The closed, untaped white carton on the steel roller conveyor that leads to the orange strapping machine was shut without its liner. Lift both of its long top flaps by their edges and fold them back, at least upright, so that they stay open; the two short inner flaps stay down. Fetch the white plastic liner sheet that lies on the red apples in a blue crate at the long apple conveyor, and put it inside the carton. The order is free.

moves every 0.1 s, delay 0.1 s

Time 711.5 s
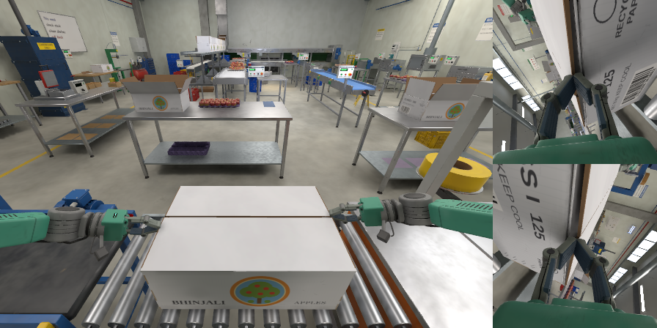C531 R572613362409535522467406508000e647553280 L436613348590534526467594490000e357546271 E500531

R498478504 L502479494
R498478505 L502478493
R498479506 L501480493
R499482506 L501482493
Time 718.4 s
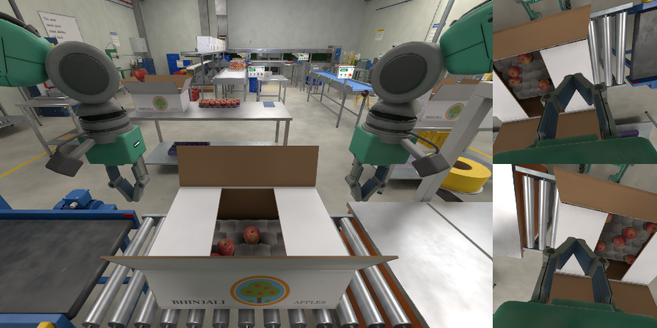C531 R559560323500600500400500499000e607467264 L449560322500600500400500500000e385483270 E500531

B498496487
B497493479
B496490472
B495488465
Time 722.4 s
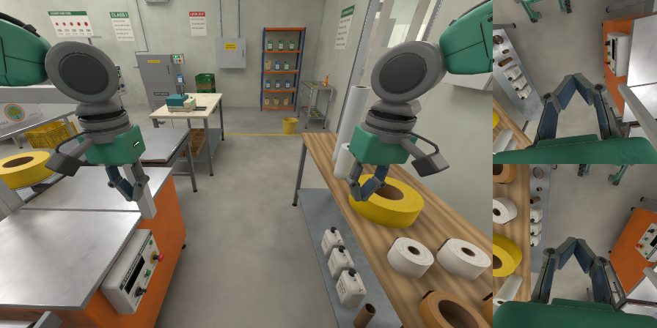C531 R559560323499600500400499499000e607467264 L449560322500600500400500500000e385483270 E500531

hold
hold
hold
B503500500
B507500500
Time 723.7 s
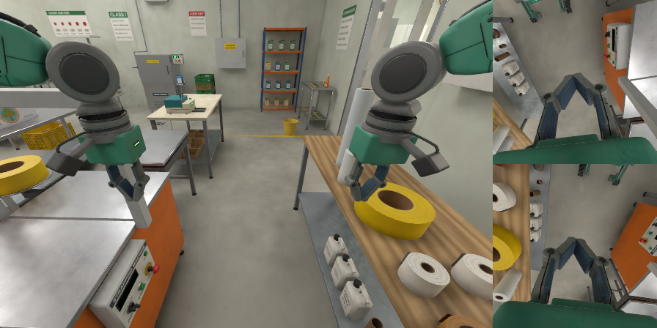C531 R559560323500600500400500499000e607467262 L449560322500600500400500500000e385483269 E500531

B540499499
B544499500
B546499500
B550498500
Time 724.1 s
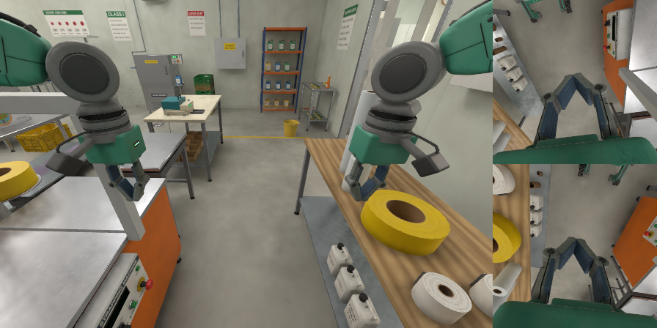C531 R559560323500600500400500499000e607467262 L449560322500600500400500500000e385483268 E500531

B553498500
B556498500
B558499499
B562499499
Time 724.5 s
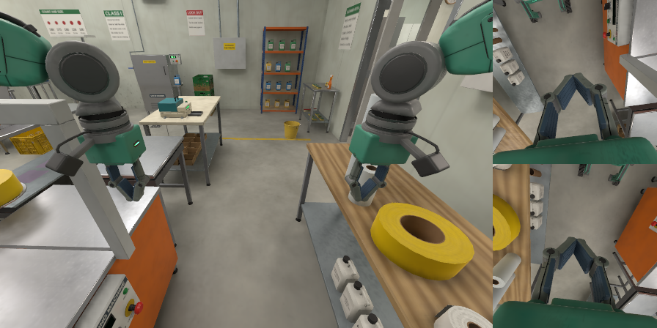C531 R559560323500600500400500499000e607467261 L449560322500600500400500500000e385483268 E500531

B564498500
B566498500
B568498500
B571498500
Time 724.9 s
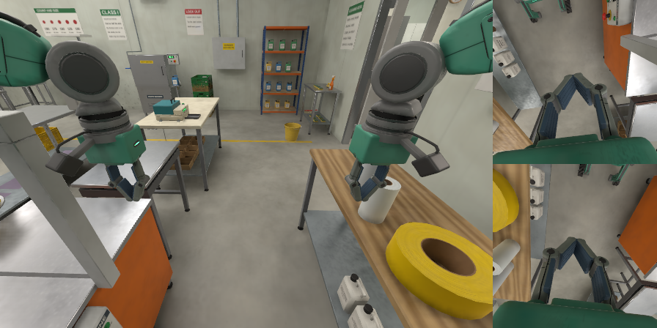C531 R559560323500600500400500499000e607467260 L449560322500600500400500500000e385483267 E500531

B572497500
B574498499
B576498499
B578498500
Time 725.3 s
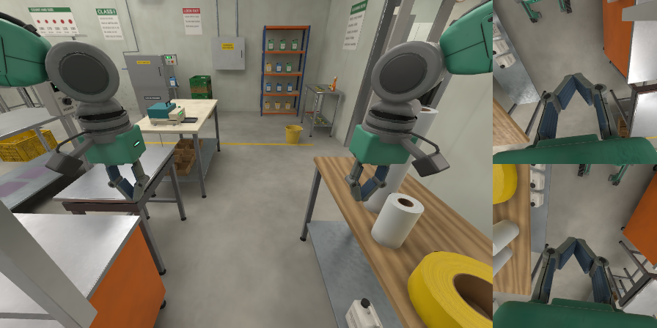C531 R559560323500600500400500499000e607467260 L449560322500600500400500500000e385483267 E500531

B578498500
B579498500
B580498499
B581497499
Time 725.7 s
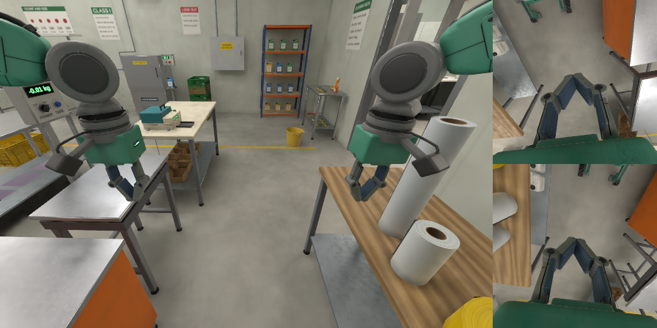C531 R559560323500600500400500499000e607467260 L449560322500600500400500500000e385483266 E500531

B581497500
B581497500
B581498500
B582498499
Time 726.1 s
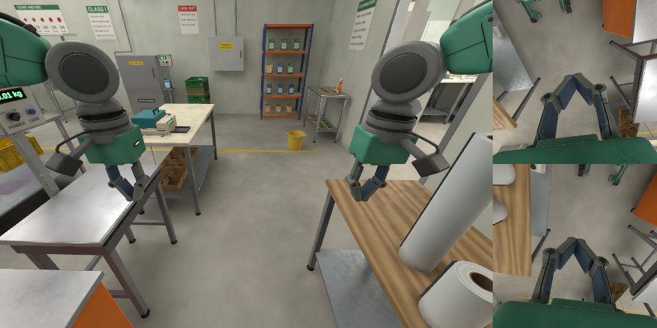C531 R559560323500600500400500499000e607467259 L449560322500600500400500500000e385483266 E500531

B581498499
B581498500
B580498500
B579497500
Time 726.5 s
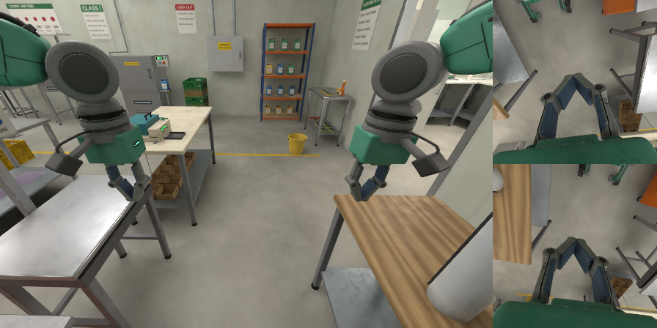C531 R559560323500600500400500499000e607467259 L449560322500600500400500500000e385483266 E500531

B578497499
B577498500
B576498500
B574498500
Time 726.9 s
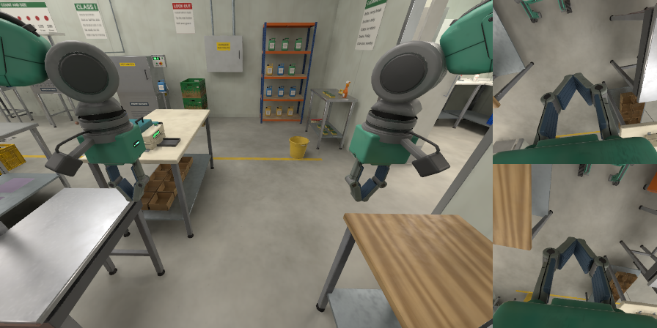C531 R559560323499600500400499499000e607467260 L449560322500600500400500500000e385483266 E500531

B573498499
B570498499
B568498500
B566498500
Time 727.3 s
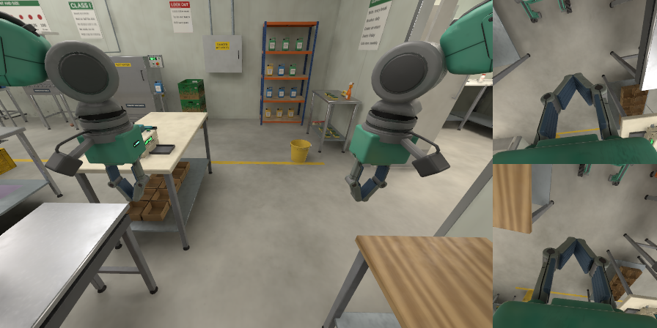C531 R559560323500600500400500499000e607467260 L449560322500600500400500500000e385483267 E500531

B564498500
B562498499
B559498500
B556499500
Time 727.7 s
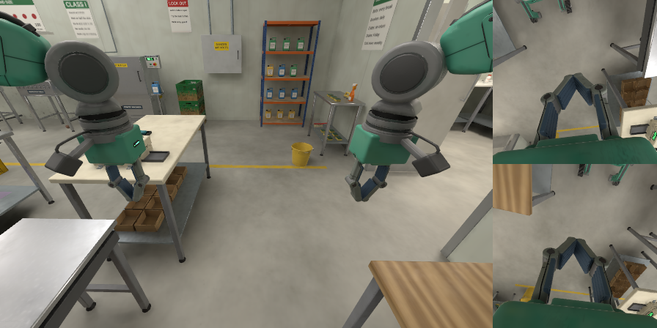C531 R559560323500600500400500499000e607467260 L449560322500600500400500500000e385483267 E500531

B552499500
B550499499
B547498499
B544498500
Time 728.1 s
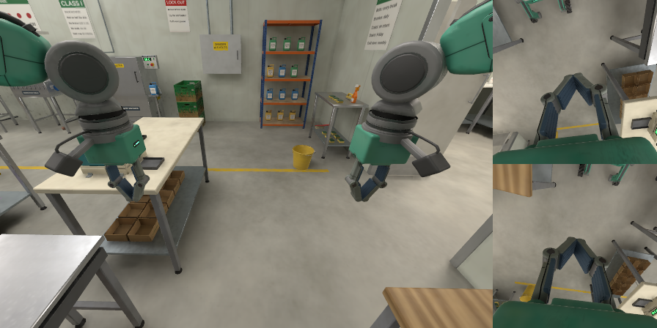C531 R559560323500600500400500499000e607467261 L449560322500600500400500500000e385483268 E500531

B540499500
B537499500
B533499500
B530499500
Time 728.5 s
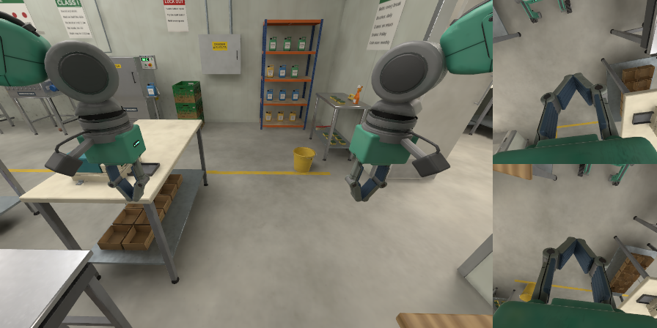C531 R559560323500600500400500499000e607467262 L449560322500600500400500500000e385483268 E500531

B526499500
B522499500
B518500500
B515500500
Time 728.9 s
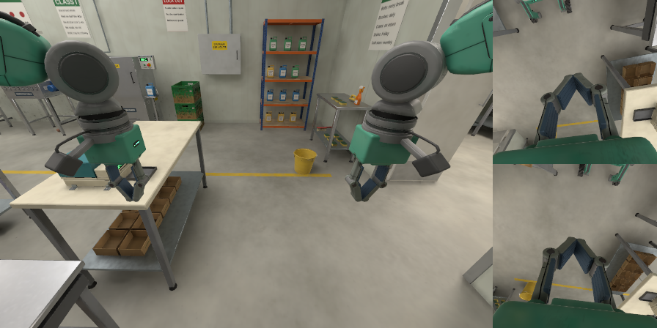C531 R559560323500600500400500499000e607467262 L449560322500600500400500500000e385483269 E500531

B511500500
B507499500
hold
B502500500
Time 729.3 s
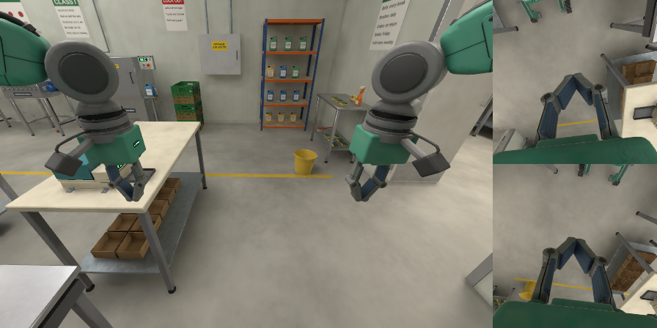C531 R559560323500600500400500499000e607467263 L449560322500600500400500500000e385483270 E500531

B505501500
B510500500
B514500500
B518500500
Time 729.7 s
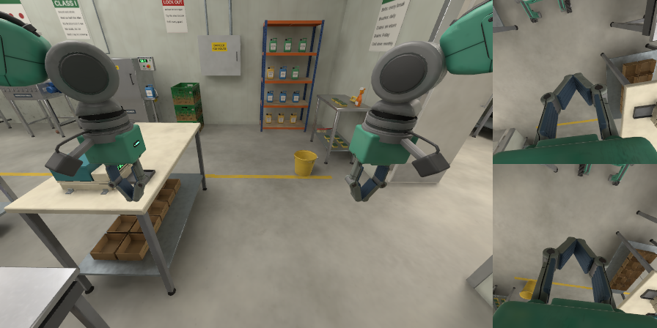C531 R559560323500600501400500499000e607467264 L449560322500600500400500500000e385483270 E500531

B523500499
B528500499
B532500500
B535501500
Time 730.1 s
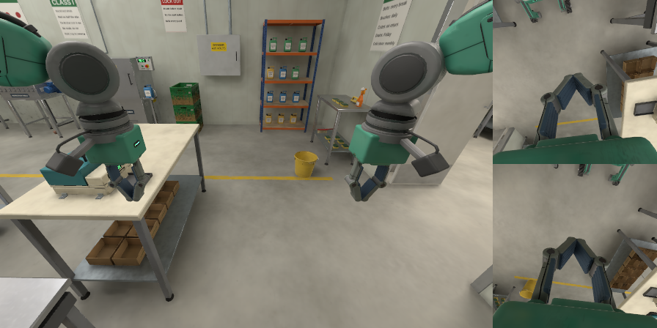C531 R559560323500600501400500499000e607467263 L449560322500600500400500500000e385483269 E500531

B539501500
B543501499
B547500499
B550500500
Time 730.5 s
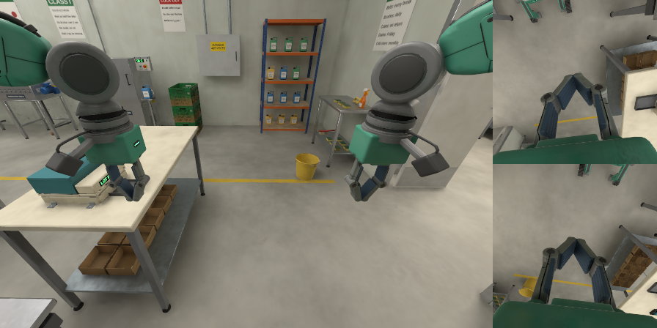C531 R559560323500600500400500499000e607467262 L449560322500600500400500500000e385483269 E500531

B554500500
B557500500
B560500499
B562501499
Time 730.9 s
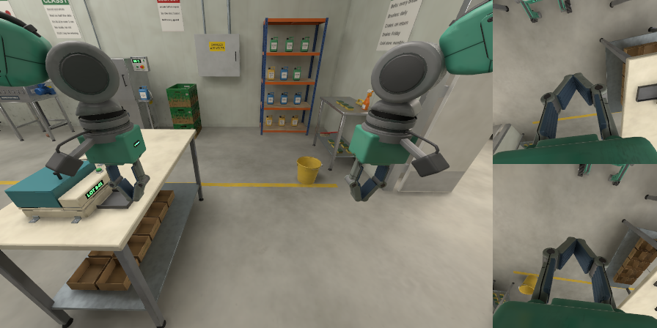C531 R559560323500600500400500499000e607467261 L449560322500600500400500500000e385483268 E500531

B565501499
B568501500
B571500500
B573500499
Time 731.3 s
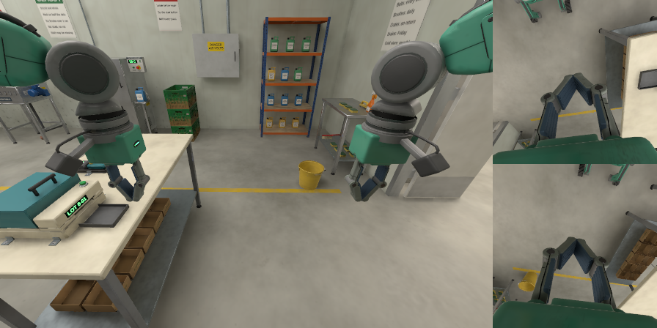C531 R559560323500600500400500499000e607467260 L449560322500600500400500500000e385483267 E500531

B574500499
B576501499
B577501499
B579501499
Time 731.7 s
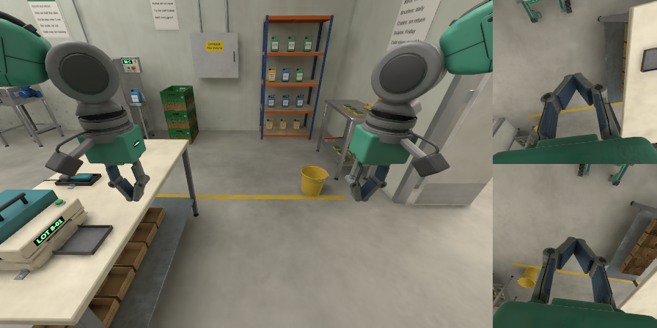C531 R559560323500600500400500499000e607467260 L449560322500600500400500500000e385483267 E500531

B580501500
B581501500
B580500499
B581500499
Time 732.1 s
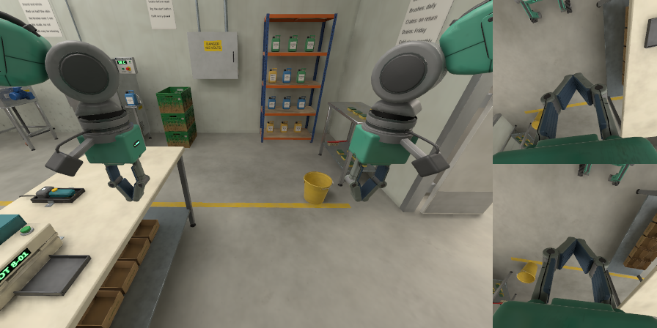C531 R559560323500600500400500499000e607467259 L449560322500600500400500500000e385483266 E500531

B581500499
B581501499
B580501499
B579501499
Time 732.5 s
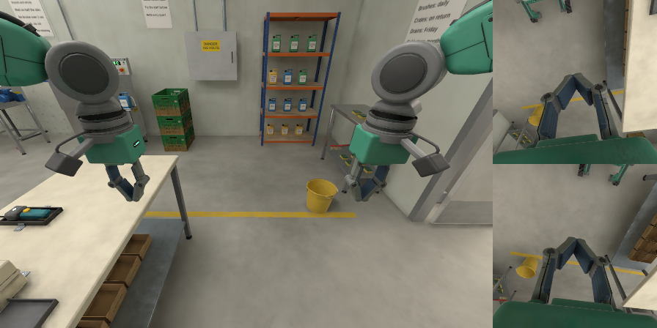C531 R559560323500600500400500499000e607467259 L449560322500600500400500500000e385483266 E500531

B578501499
B577501500
B576500500
B574500499
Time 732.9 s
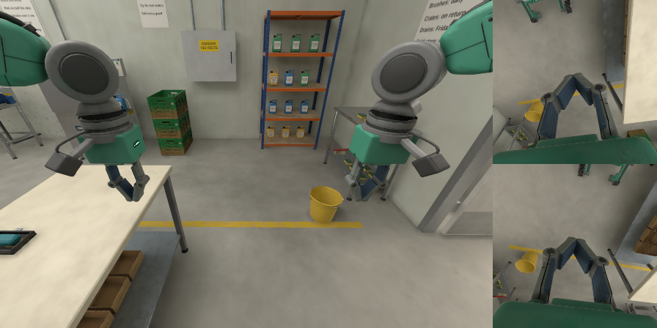C531 R559560323500600500400500499000e607467260 L449560322500600500400500500000e385483266 E500531

B572500499
B570501499
B568501500
B566501499
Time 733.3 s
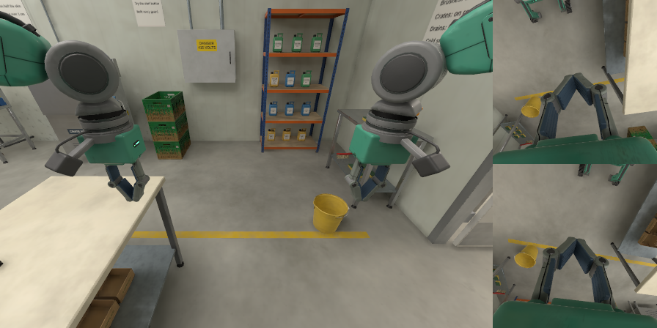C531 R559560323500600500400500499000e607467260 L449560322500600500400500500000e385483267 E500531

B563500499
B560500499
B556500500
B554501500
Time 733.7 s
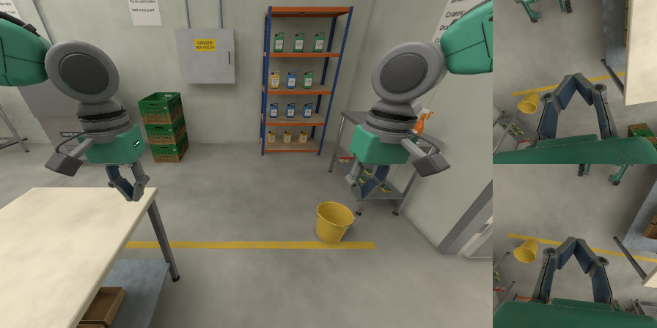C531 R559560323500600500400500499000e607467260 L449560322500600500400500500000e385483267 E500531

B550501500
B547501499
B542500499
B539500500
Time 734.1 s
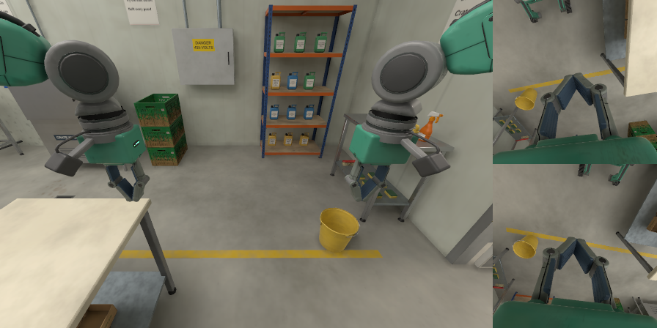C531 R559560323500600500400500499000e607467261 L449560322500600500400500500000e385483268 E500531

B535500500
B531500500
B527500500
B523500500
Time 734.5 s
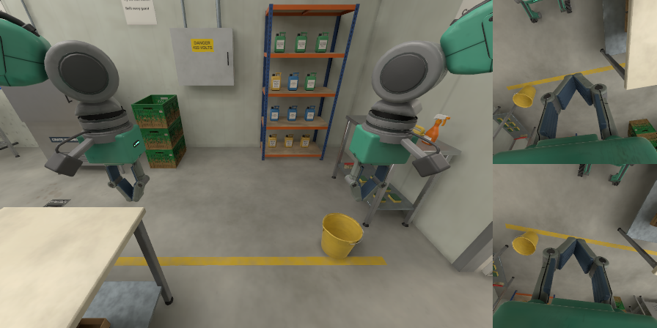C531 R559560323500600500400500499000e607467262 L449560322500600500400500500000e385483269 E500531

B518501500
B514500500
B509500500
B505500500
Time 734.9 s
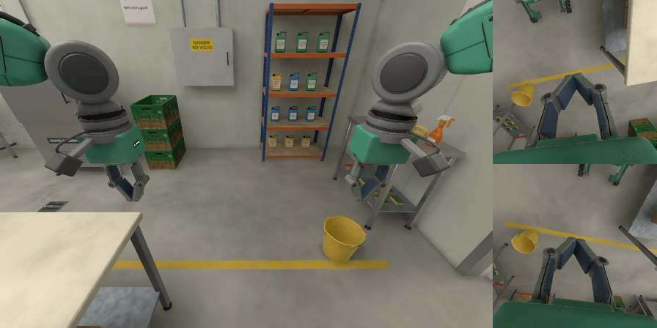C531 R559560323500600500400500499000e607467263 L449560322500600500400500500000e385483269 E500531

hold
hold
hold
hold
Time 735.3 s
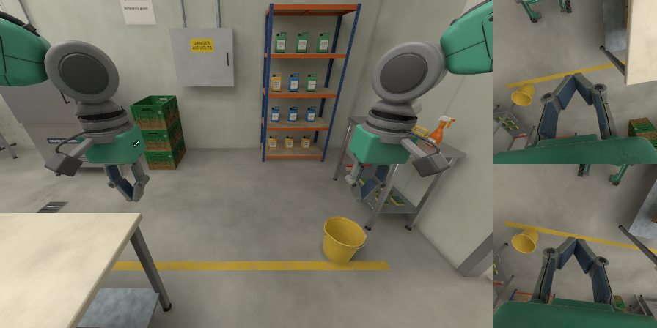C531 R559560323500600500400500499000e607467264 L449560322500600500400500500000e385483270 E500531

hold
B502500500
B506500500
B513500500
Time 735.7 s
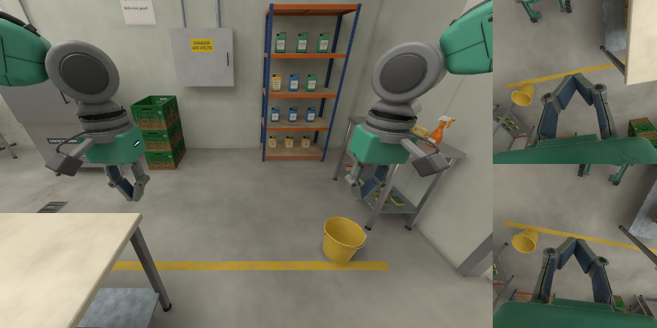C531 R559560323500600500400500499000e607467264 L449560322500600500400500500000e385483271 E500531

B520500500
B528500500
B535500500
B542500501
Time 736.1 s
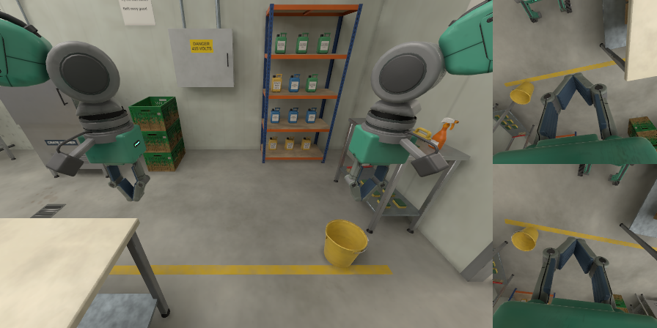C531 R559560324500600501400500499000e607467263 L449560322500600500400500500000e385483269 E500531

B547500501
B553499500
B558499500
B563500500
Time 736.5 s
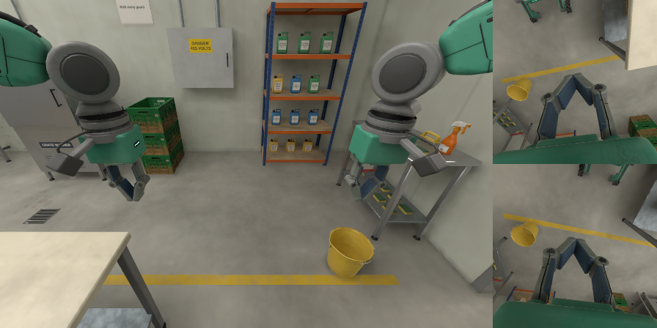C531 R559560323500600500400500499000e607467261 L449560322500600500400500500000e385483268 E500531

B567500501
B571500501
B573499501
B575500500
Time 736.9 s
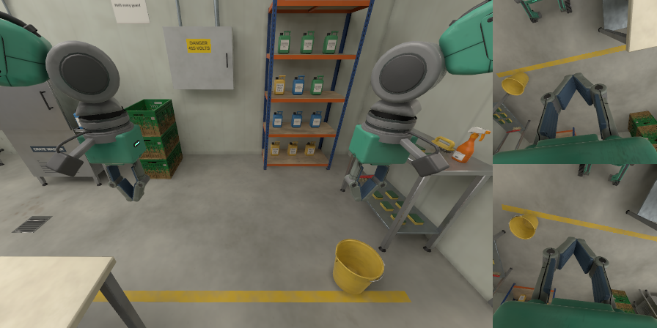C531 R559560323500600500400500499000e607467260 L449560322500600500400500500000e385483267 E500531

B576500500
B578500500
B578499501
B577500501
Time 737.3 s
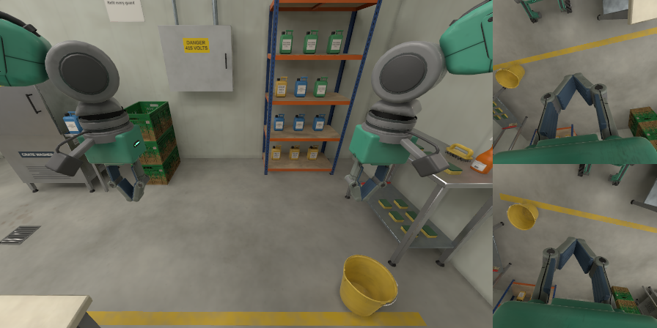C531 R559560323500600500400500499000e607467260 L449560322500600500400500500000e385483267 E500531

B575500501
B573500500
B571499500
B568499500
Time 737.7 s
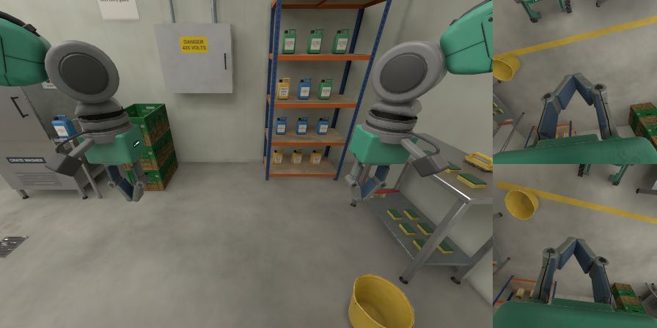C531 R559560323500600500400500499000e607467260 L449560322500600500400500500000e385483267 E500531

B563499501
B559500501
B554500501
B549500500
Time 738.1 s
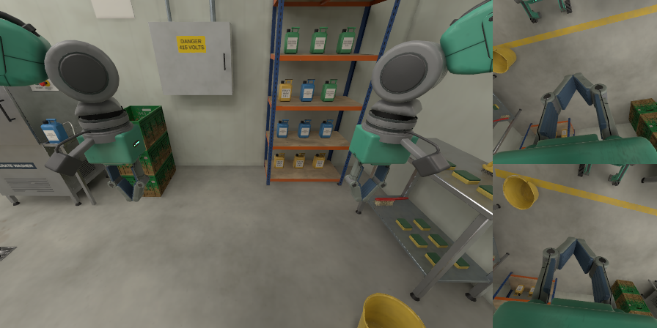C531 R559560323500600500400500499000e607467260 L449560322500600500400500500000e385483267 E500531

B542500500
B536500500
B530500500
B523500500
